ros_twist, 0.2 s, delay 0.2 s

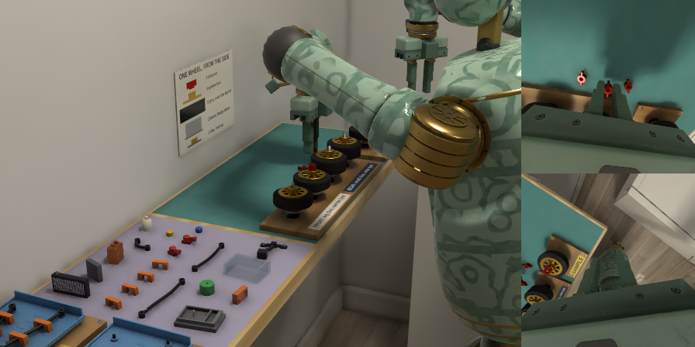R 402 -349 130, 0 0 -100, -56 -83 0, 29. L 527 -79 41, -1 -1 -100, 15 -99 1, 14. Camera -271 1196 558, 55 -75 -36, -81 -59 -1

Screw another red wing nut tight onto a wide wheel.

right_twist: {linear: {x: 0.000, y: 0.000, z: 0.000}, angular: {x: 0.00, y: 0.00, z: 0.00}}
right_gripper: {position: 0.029}
left_twist: {linear: {x: -0.113, y: -0.001, z: 0.129}, angular: {x: -0.01, y: -0.01, z: -1.73}}
left_gripper: {position: 0.008}
